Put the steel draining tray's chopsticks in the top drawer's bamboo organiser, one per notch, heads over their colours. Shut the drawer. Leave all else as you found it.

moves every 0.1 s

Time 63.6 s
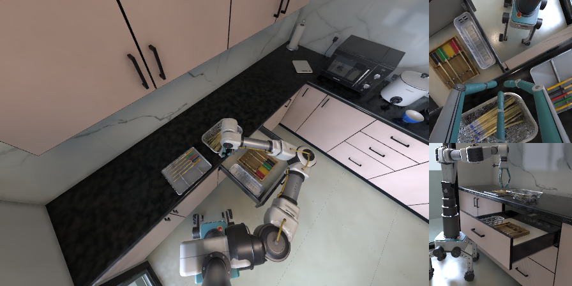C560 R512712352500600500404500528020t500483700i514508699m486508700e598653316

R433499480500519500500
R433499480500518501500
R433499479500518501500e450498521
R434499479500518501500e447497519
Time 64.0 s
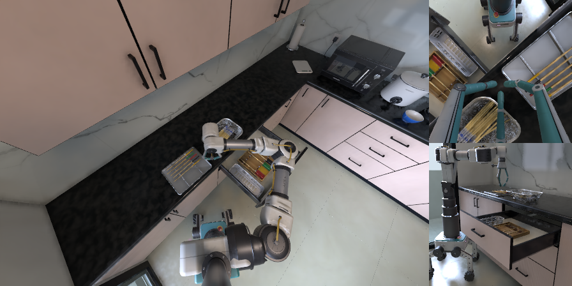C560 R489712345500600500412500548020t500483700i514508699m486508700e580652325

R434499479500518500500e444496517
R434499479500518500500e443498514
R434500480500518500500e443498510
R435503480501517501500
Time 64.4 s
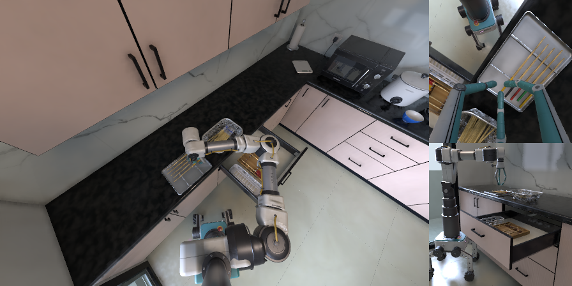C560 R467712338501600500425501566020t500483700i514508699m486508700e559651331

R441514482501512501500
R451527484
R468533490
R483531494
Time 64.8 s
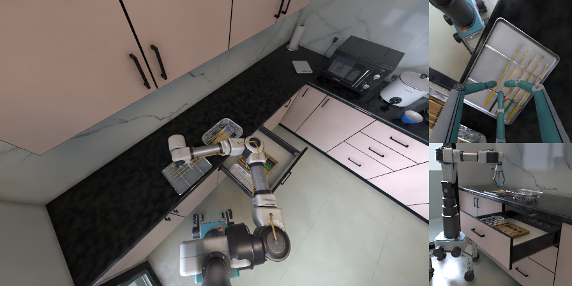C560 R452721334501600500430501572020t500483700i514508699m486508700e543655332

R494521497
hold
hold
hold
hold
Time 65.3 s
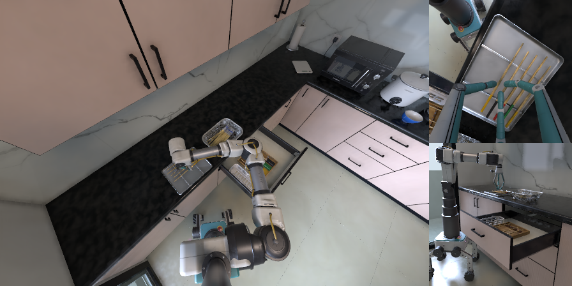C560 R451725334500600500430500572020t500483700i514508699m486508700e542658332

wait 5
R499500499
hold
hold
R499506499
R499513499
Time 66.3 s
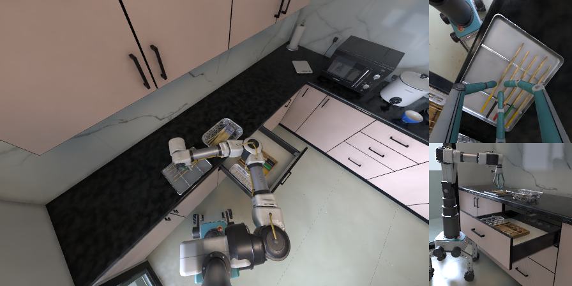C560 R451726334500600500430500572020t500483700i514508699m486508700e542658332

R499518498
R499517498
R499515499
R499512499
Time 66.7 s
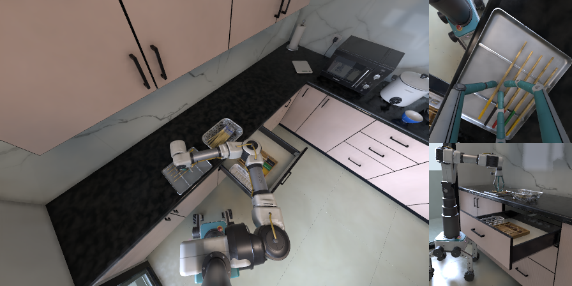C560 R451732333500600500430500572020t500483700i514508699m486508700e542662331

R499508499
hold
hold
hold
R500499499t500503500i498499500m502498500
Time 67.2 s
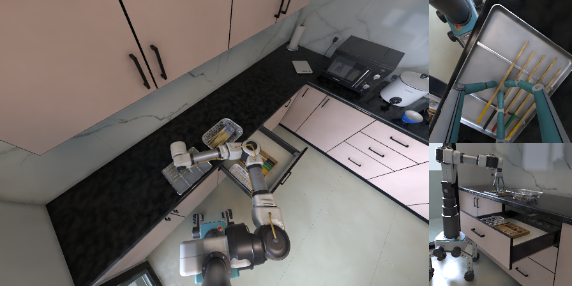C560 R450734333500600500430500572020t500483700i514508699m486508700e542663331

Rt500505500i496498500m504497500
Rt500505500i496498500m504497500
Rt500501500i499500500m501499500
R499499499t500505498i494496498m506496498
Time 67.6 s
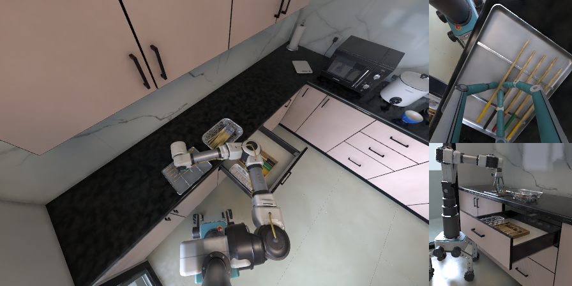C560 R451734333500600500430500572011t500488700i510506699m490506700e542663331

Rt500507497i492495496m509495496
Ri493495497
Rt500507498m504496498
Rm504496498
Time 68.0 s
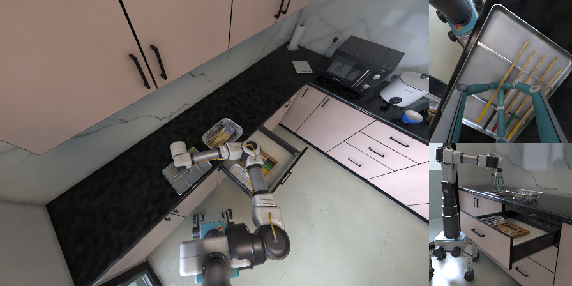C560 R451734333500600500430500572004t500489699i506505698m494505698e542663331

hold
hold
R500487499
R501474499500501500500
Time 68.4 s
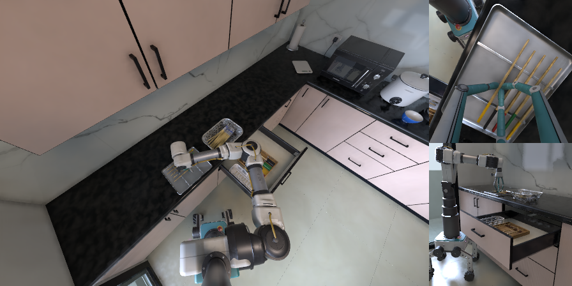C560 R451734333500600500430500572004t500490699i506505698m495505698e542663331

R508457501500503500500e508475503
R518449503500506499500e516470502
R534451507500511499500e532472501
R548461509499516500500e546481498
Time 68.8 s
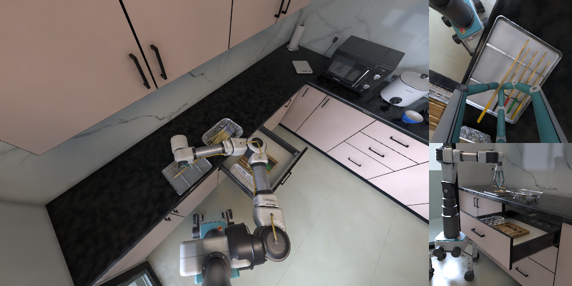C560 R456718335500600500435500576004t500490699i506505698m495505698e548654332

R559477511499520500500e558490495
R565488512500521500500
R567496513500522499500
R567498512500522499500
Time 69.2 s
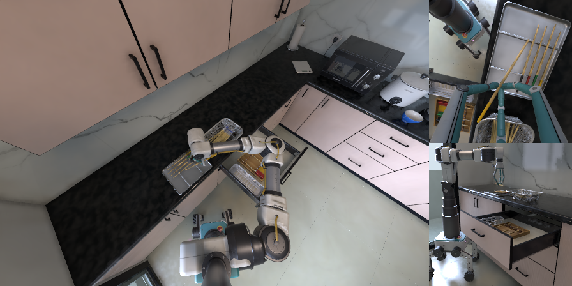C560 R478712339499600500456500590004t500490699i506505698m495505698e569651329

R567499513499522499500
R567499512500521499500
R567499512500521499500
R567499512500521499500e556499470
